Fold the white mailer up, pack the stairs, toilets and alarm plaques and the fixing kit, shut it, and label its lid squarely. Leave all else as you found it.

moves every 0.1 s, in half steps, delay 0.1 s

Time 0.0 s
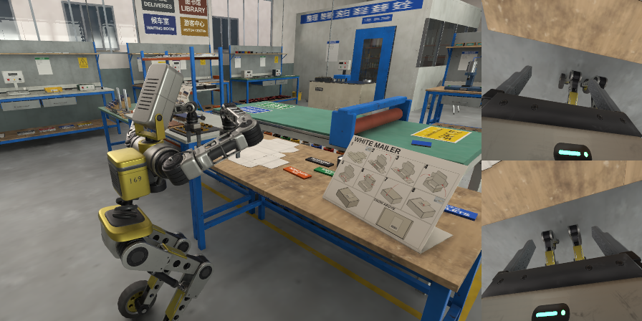C520 R484610565500600500561500421110e506565497 L428617636500600500562500421110e356573638

hold
R500496500 L500496500
R500484500e500484500 L500484500e500484500
R500470500e500468500 L500470500e500468500
R500458500e500460500 L500458500e500460500
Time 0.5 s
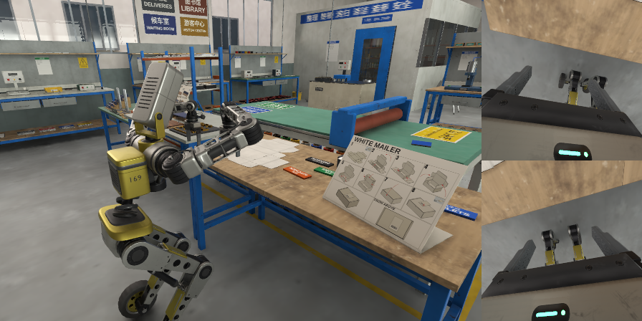C520 R484607565500600500561500421110e506563497 L428615636500600500562500421110e356572638

R500450500e498458501 L500450500e502458499
R500454500e498458501 L500454500e502458499
R500462500e500460500 L500462500e500460500
R500460500e500460500 L500462500e500460500
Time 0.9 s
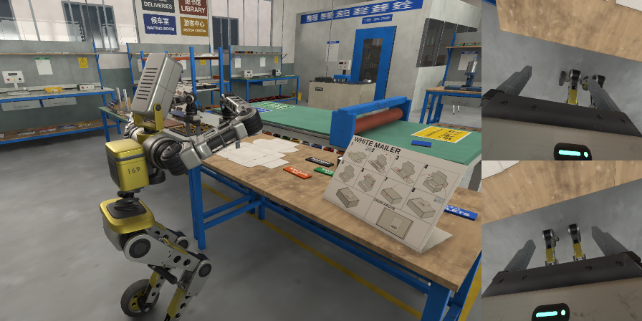C520 R484597565500600500561500421110e505554497 L428604636500600500562500421110e356562638

R500460500e500460500 L500460500e500462500
R500462500e500462500 L500462500e500462500
R500464500e500462500 L500464500e500462500
R500462500e500462500 L500462500e500462500
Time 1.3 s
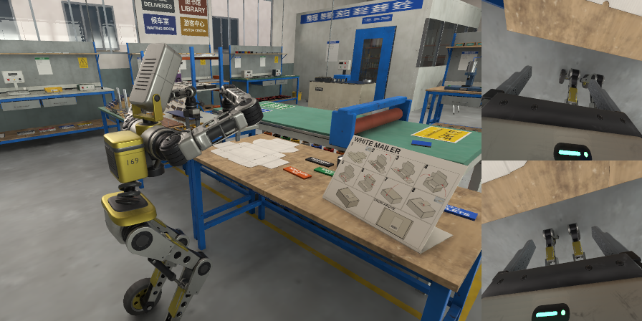C520 R484588565500600500561500421110e505545497 L428596636500600500562500421110e356554638

R500462500e500462500 L500460500e500462500
R500466500e502464499 L500466500e500464500
R500478500e504470499 L500478500e498468501
R500492500
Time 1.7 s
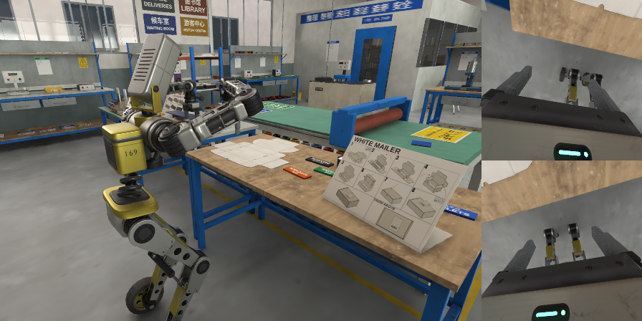C520 R484580565500600500561500421110e505537497 L428588636500600500562500421110e356545638

hold
hold
hold
hold
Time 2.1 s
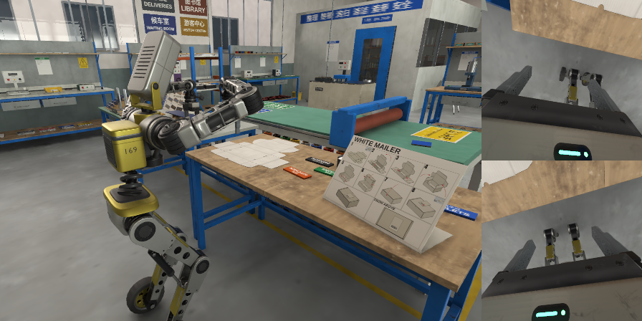C520 R484580565500600500561500421110e506535497 L428588636500600500562500421110e356543638

B500500501
B500500510
B500500524
L498500501 B500500540
B500500553
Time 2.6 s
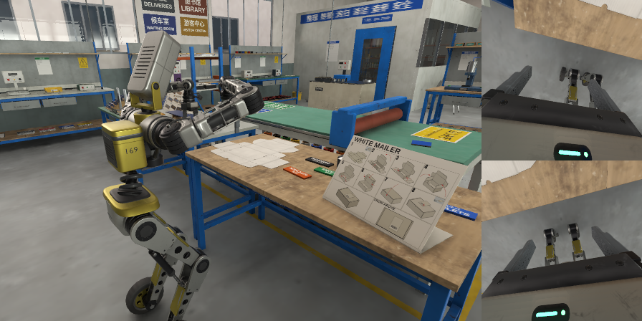C520 R482580568500600500564500423110e506535501 L424588637500600500564500423110e352543637

R499500502 L498500501 B500500562
B500500566
B500500567
B500500564
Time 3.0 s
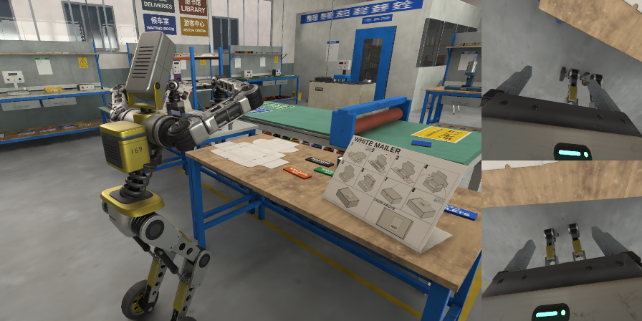C520 R471580583500600500577500436110e507535522 L401588640500600500577500436110e331543627

B500500557
B500500546
B500500532
R501498498 B500500516
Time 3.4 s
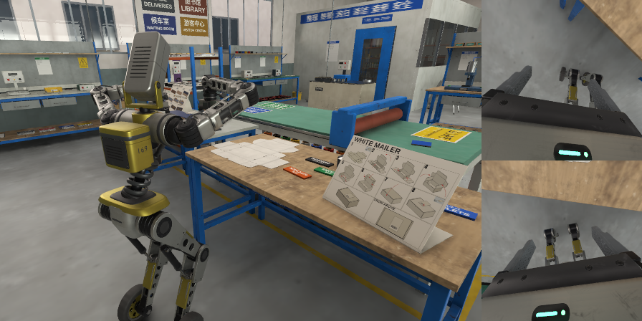C520 R457580597500600500588500452110e504535544 L378588639500600500588500452110e310543612

B504500508
R502500499 L502498499 B516500514
B531501528
B544502541
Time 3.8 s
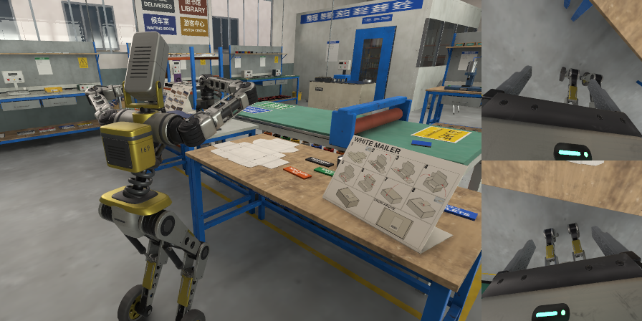C520 R456580603500600500590500456110e506535555 L374587641500600501590500456110e309543614

R499502504 B552502549
L498502501 B556502553
B556503553
B552503549
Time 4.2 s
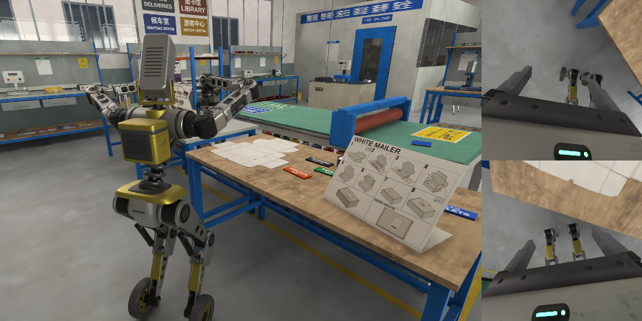C520 R452580633500600500595500470110e508535594 L365587658500600500596500470110e304543621

B542502540
B529501528
R501498496 B515500515
R501498496 L501498498 B505500500
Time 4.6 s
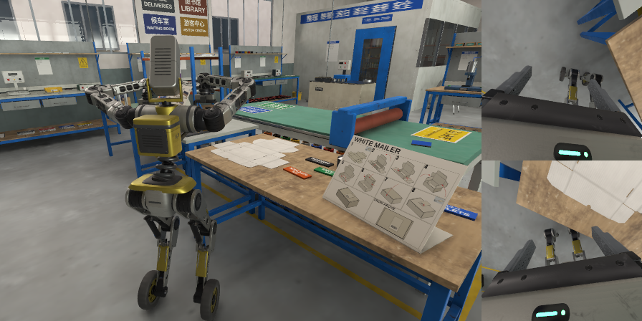C520 R446580653500600500598500480110e506535616 L357588670500600500598500481110e301543625

B504500486
B509500472
R503502503 L503500503 B516499460
B521499450
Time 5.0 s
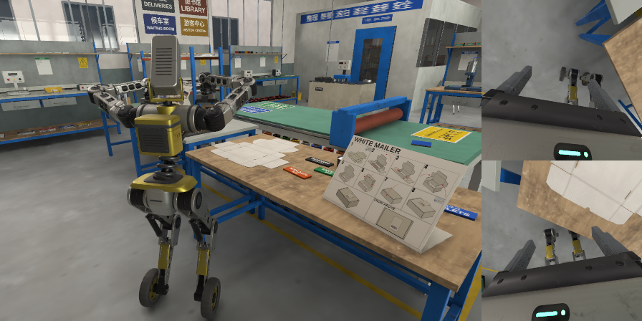C520 R449580654500600500597500477110e509535615 L361587674500600500597500477110e304543632

L502500501 B525499441
R502500499 L502500501 B528499433
B529498429
R502500499 B530498427
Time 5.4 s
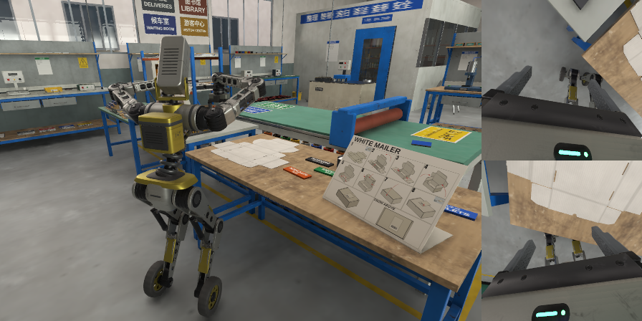C520 R472580656500600500590500457110e524535603 L390587694500600500591500457110e329543668

B529498427
B528498430
B526498436
B523499444
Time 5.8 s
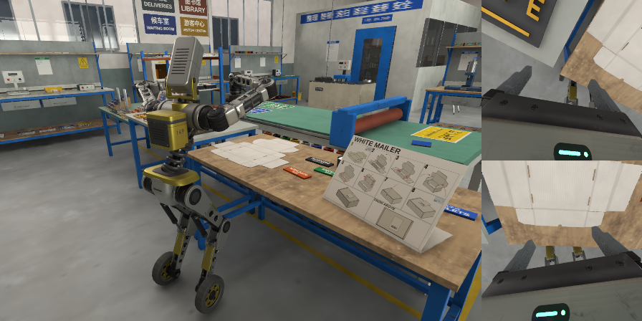C520 R493580653500600500580500440110e532535593 L420587706500600500580500441110e351543689

B519499453
L498500499 B514499465
R498500501 L498500499 B509500478
B503500490
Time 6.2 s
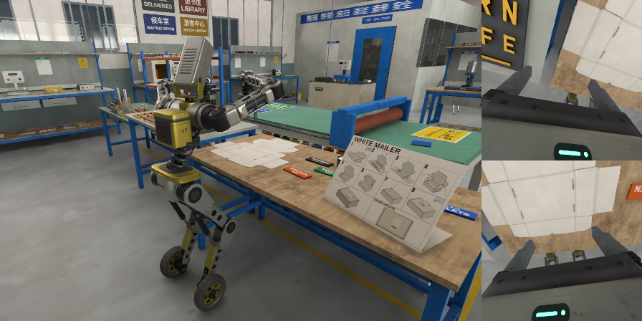C520 R509580648500600500571500429110e538535583 L444588711500600500571500429110e373543705

L496500501
R498498501
hold
hold
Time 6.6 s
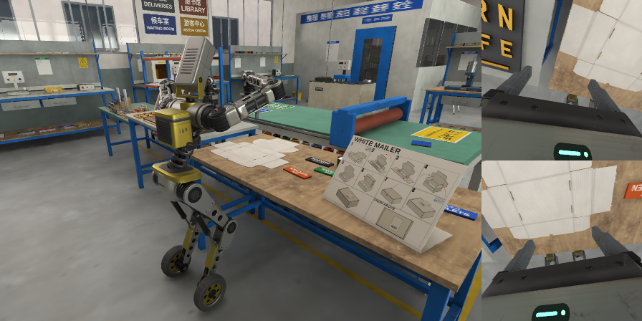C520 R510580647500600500569500428110e539535581 L446587711500600500570500428110e375543706

hold
hold
hold
L503502497498498499500
L511504489493496496500
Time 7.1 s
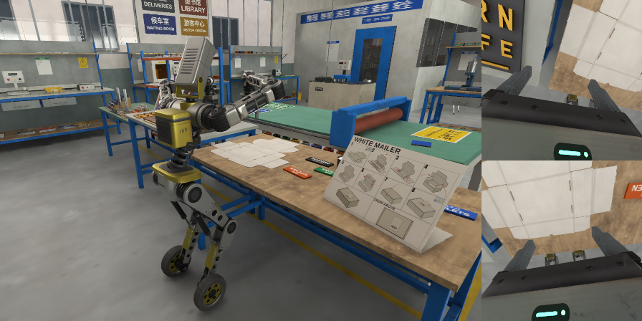C520 R510580647500600500569500428110e539535582 L447588711500600500570500428110e375543706

L519506478488492493500
L527508470483488492500
L533508462476486490500
L542506455470482488500
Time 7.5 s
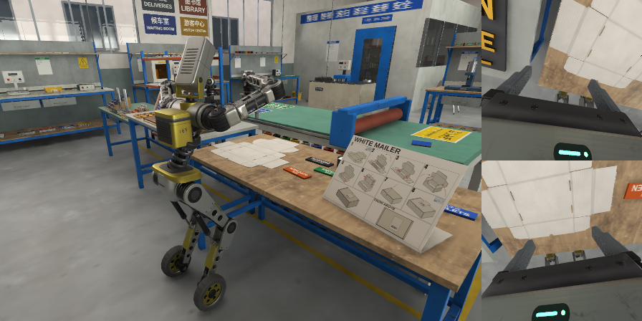C520 R510580647500600500569500428110e539535582 L451589705506599489574488434110e376544707

L548504447463476487500
L554500439457470487500
L560492433451466489500
L567484434445460490500
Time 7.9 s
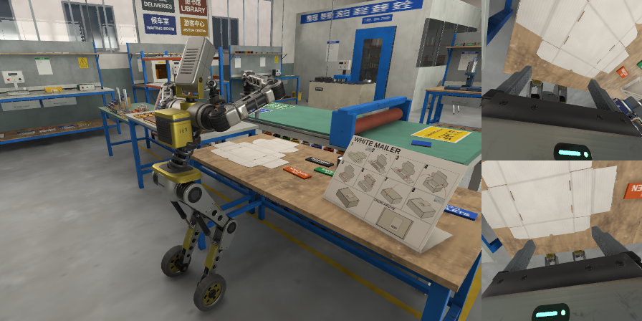C520 R510580647500600500569500428110e539535582 L464589691522589459584462462110e381547709

L574474436438456492500
L577462441429452497500
L582454452422446505500
L587448468416442511500
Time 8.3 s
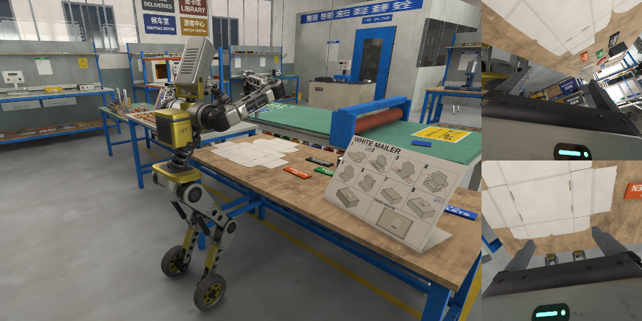C520 R510580647500600500569500428110e539535582 L479583680541564435588454510110e384551711

L589444484409442515500
L589446506403440523500
L590454531398440528500
L590466556391440534500
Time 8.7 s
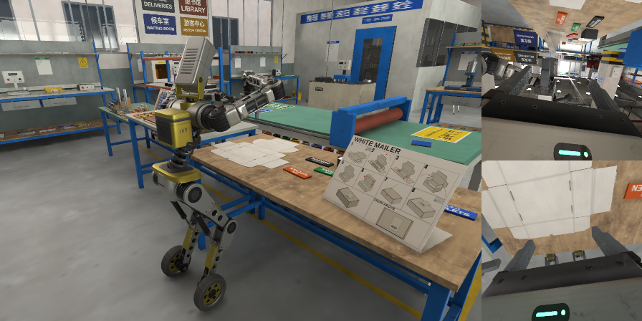C520 R510580647500600500569500428110e539535582 L501570679570516431569505572110e391559713

L588484577385438540500
L584506595380438546500
L575532604377440549500
L564556605377440551500
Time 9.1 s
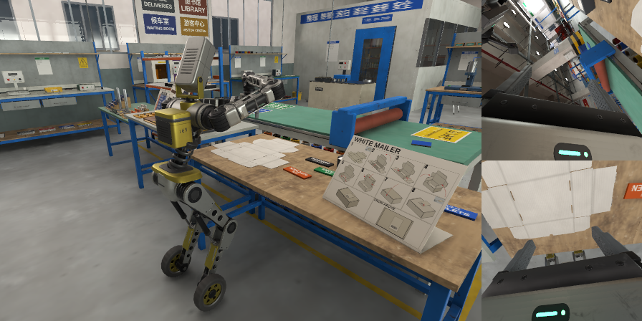C520 R510580647500600500569500428110e539535582 L520571699594496466521584550110e396567713

L550580596377442551500
L533602580379442550500
L515620562383442551500
L497626542389442549500e526518497
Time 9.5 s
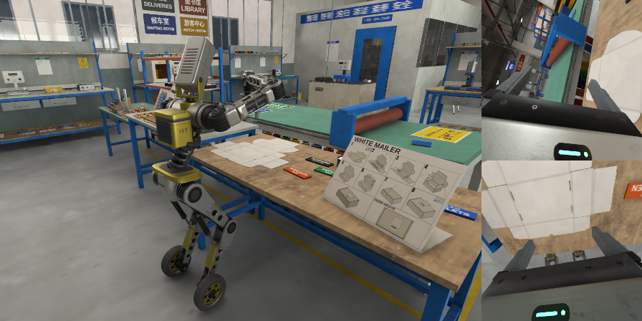C520 R510580647500600500569500428110e539535582 L527589715599517500484594471110e401569713

L482620526399442549500e522520496
L469602517411444547500e520512497
L462580513425444544500e516500498
L456556512438446540500e518488499
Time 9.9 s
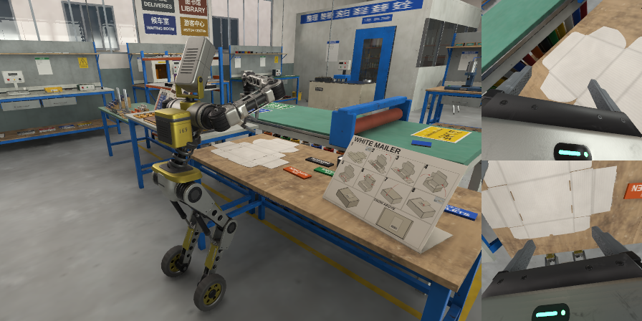C520 R510580647500600500569500428110e539535582 L521615721578561514490534406110e407573712

L451532511450448537500e515478500
L449516512458450535500e515474500
L451508510465454532500
L452502505471458531500
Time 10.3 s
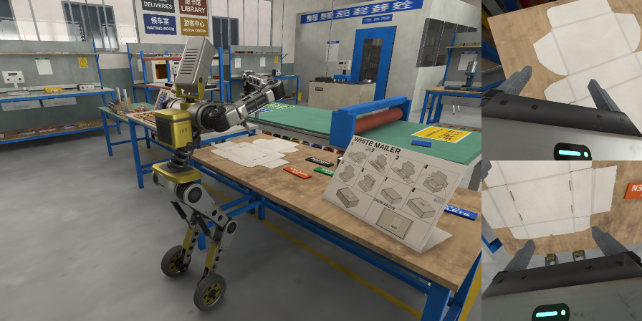C520 R510580647500600500569500428110e539535582 L512620723556581515519504402110e409569712

L453496503475460528500
L458494497480464524500
L462492496483468521500
L466492497484472519500
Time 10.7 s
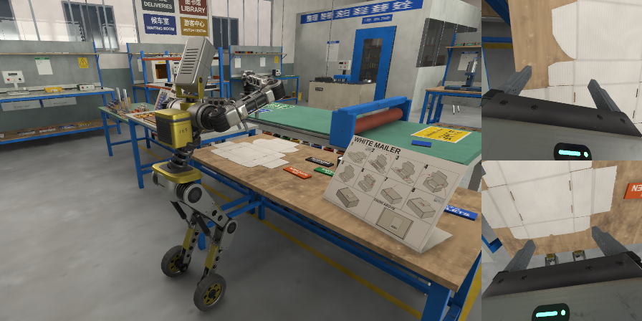C520 R510580647500600500569500428110e538535582 L501619723533594512550493414110e411564712

L472492495488478516500
L478492494491484513500
L482492497494488510500
L489496499498492507500
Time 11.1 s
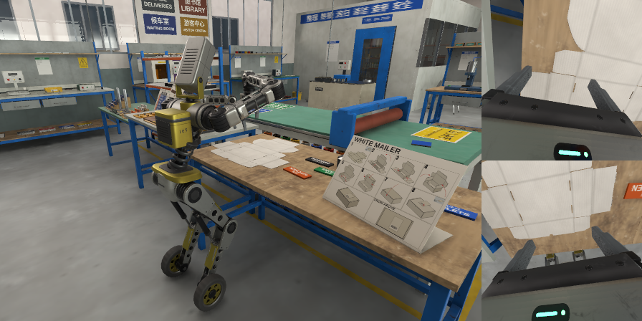C520 R510580647500600500569500428110e539535582 L495617722522597508562493422110e411562712

hold
L498500501
L500500500500500500500
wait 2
L500500500
R494502502501502504500
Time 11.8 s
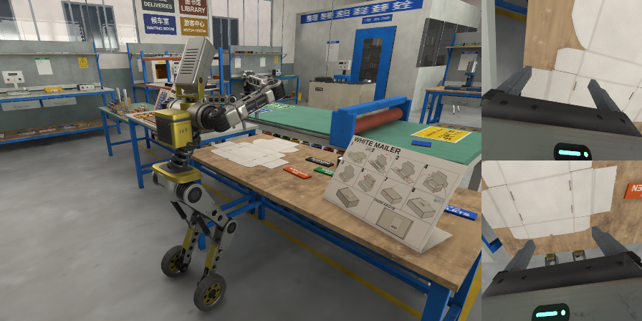C520 R510580647500600500569500428110e539535582 L495617722520598508564493423110e412562712

R483504505503504510500
R473506507502508516500e502504501
R462508513504512522500e502504501
R450506516504516530500e504510501
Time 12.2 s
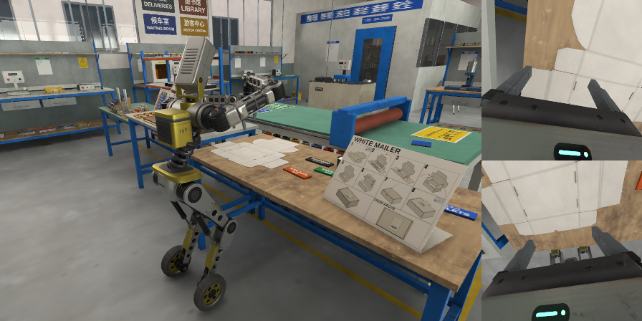C520 R505581648491600502565507425110e539536582 L495617722520598508564493423110e412562712

R440502517504522538500e504512501
R433498521504528543500e506514498
R426490525501532549500e506516500
R421480530497536557500e507518502
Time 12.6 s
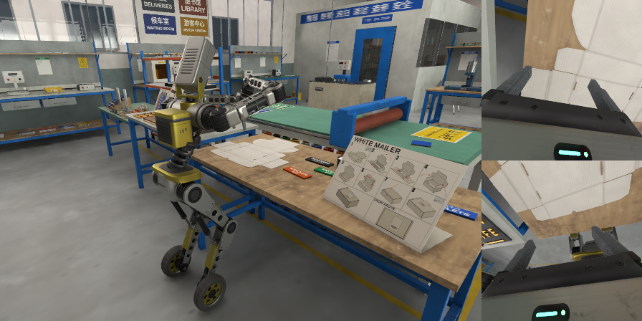C520 R491581653463593509545526415110e540538582 L495617722520598508564493423110e412562712

R420468535492542562500e507522502
R426456539488546568500e508524500
R434444545482552576500e508526500
R449432554474556580500e510528497
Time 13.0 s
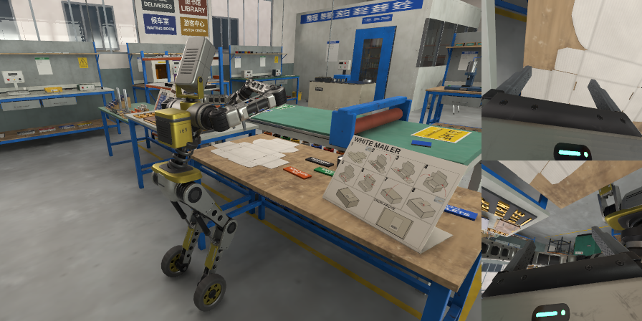C520 R475573661428566521499530405110e541543582 L495617722520598508564493423110e412562712

R470426562467560584500e508530500
R493424571460562588500e508526498
R519428576453562592500e507524496
R548438582447564594500e507522494
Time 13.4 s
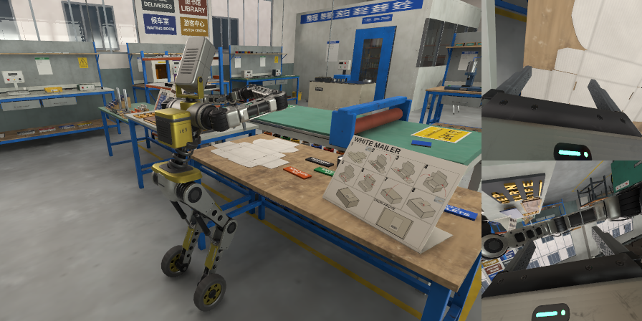C520 R470557675415523547449486415110e543548582 L495617722520598508564493423110e412562712

R577456584442566597500e507524494
R602476582439566600500
R622500574437566603500
R639524561438566604500
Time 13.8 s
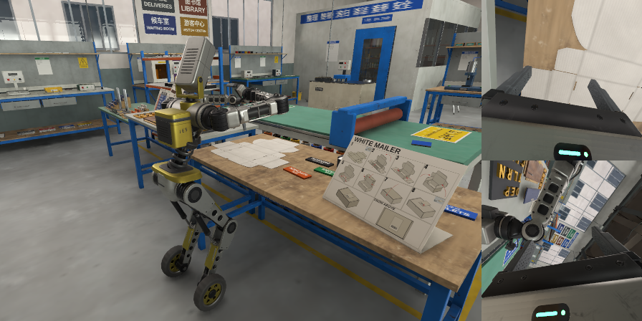C520 R488549693442497581456417465110e544552581 L495617722520598508564493423110e412562712

R649548544440568604500
R652570524442570603500
R650590502445572602500
R639602478451572599500e506514484
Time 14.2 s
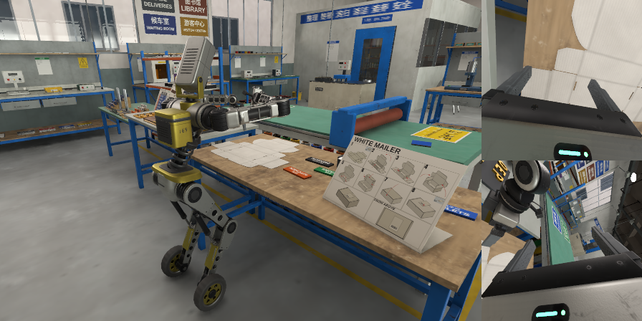C520 R525564701494516599540410517110e546556577 L495617722520598508564493423110e412562712

R625608457453574592500e505508482
R608610439457574585500e504504484
R587610426460572580500e504508484
R568602417462572573500e503506482
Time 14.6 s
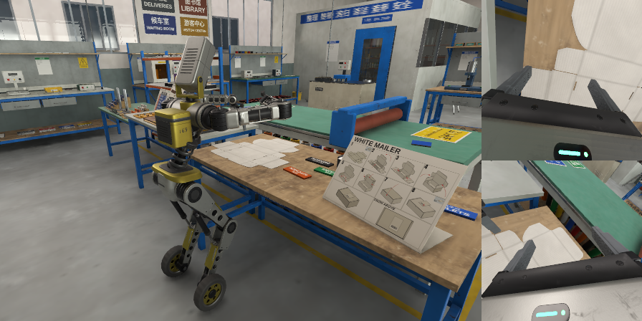C520 R549588688523554581592461500110e547558572 L495617722520598508564493423110e412562712

R550592411464568564500e503504487
R535580409466564555500e503504487
R521570411468560548500e503506487
R510558416470554542500e502504491
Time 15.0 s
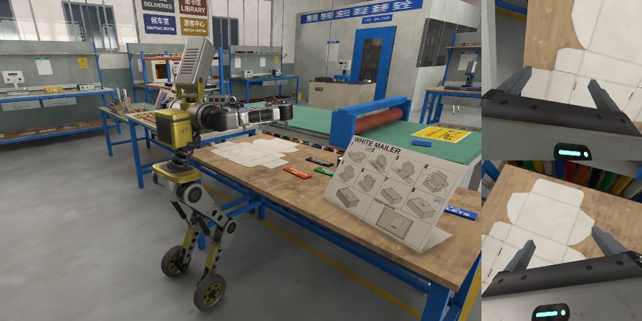C520 R557605671526580554593495462110e548559570 L495617722520598508564493423110e412562712

R502546425473546537500
R497534437477540529500
R495526445479534522500
R494518456482526517500
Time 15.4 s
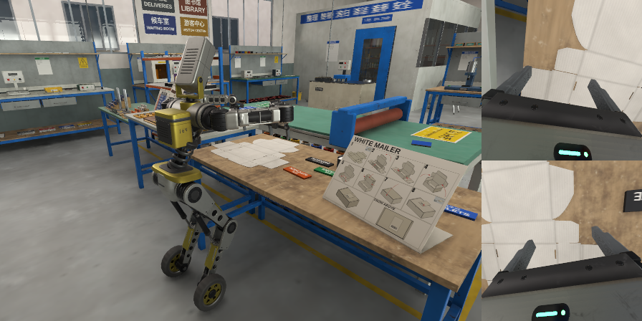C520 R557614655517594529574507433110e548560567 L495617722520598508564493423110e412562712

R495512468487518514500
R497508480492510508500
R497504490497504503500
R499500498498502501500
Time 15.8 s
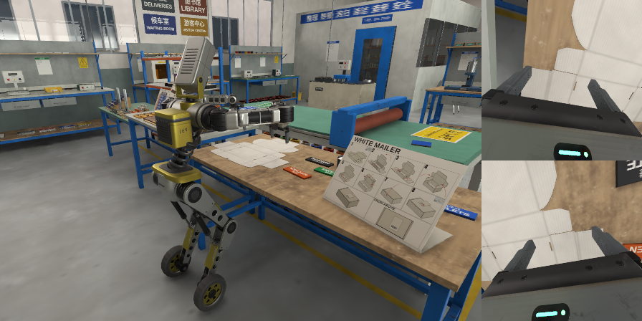C520 R556617649512597519564507424110e548561566 L495617722520598508564493423110e412562712

hold
hold
hold
R500500500500500500460 L500500500498500501460
R500500500502498499460 L500500500498500501460
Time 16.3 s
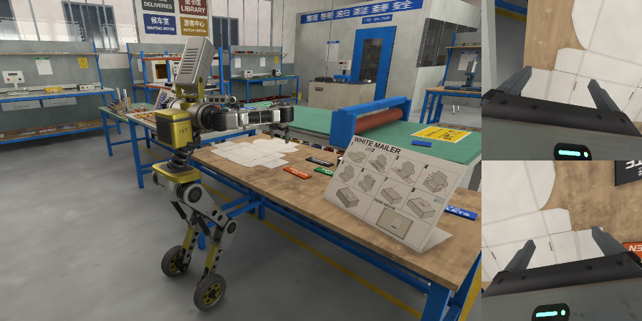C520 R556617648512598518564507423096e548561566 L495617722520598508564493423110e412562712

R500500500502498499460 L500500500500500500460
R500500500500500500480 L499500498500500500470
hold
hold
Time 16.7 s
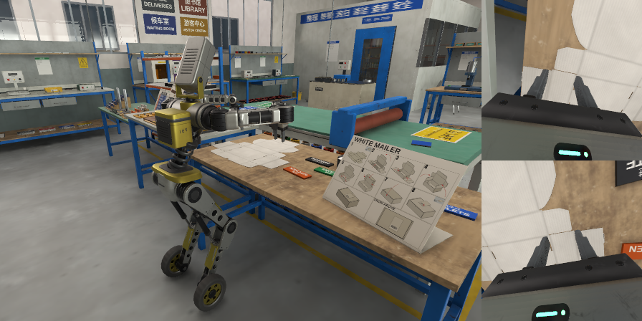C520 R556617648512598519564507424049e548561566 L495617722520598508564493423051e412562712

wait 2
R507532504 L507530504
R513562509 L516562506e518522497
R515576510 L519576507e521526494
R513572511 L519572507
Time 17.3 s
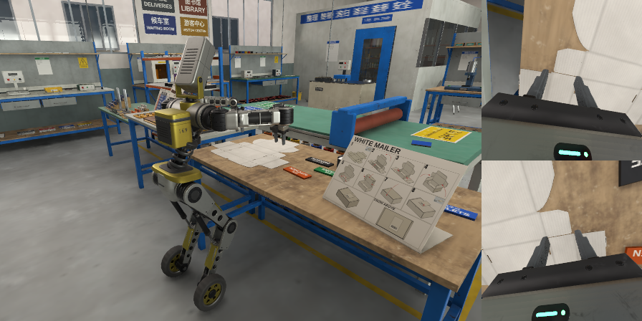C520 R557624649512598519564507424049e548564567 L496624722520598507564493423051e414565711

R513572509e497528518 L519572507
R513570509e495528520 L516570506
R506558507e496524514 L511558501
R499542504 L506542498
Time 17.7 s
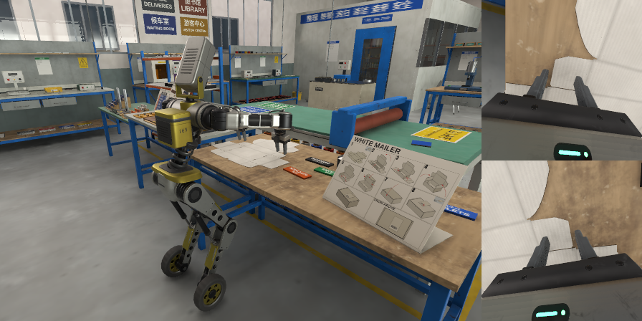C520 R560640652512598518564507424049e547571571 L500640724520598507564493423051e420572709

R499520502 L500522500
hold
L499520498498502501500
hold
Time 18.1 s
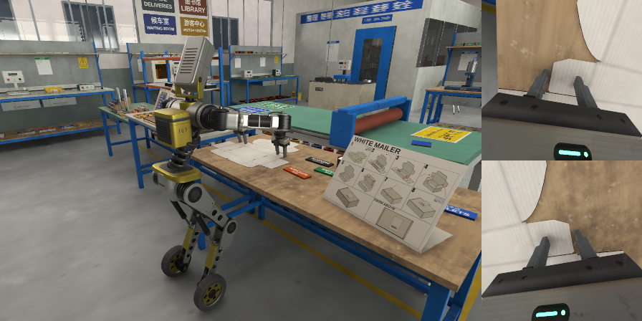C520 R560643652513597519564506423050e547572573 L501643724520598509564494423050e421574709

L499518498
R493512506 L503512495
R490506509501502504500 L504506491
R486504510 L505504488
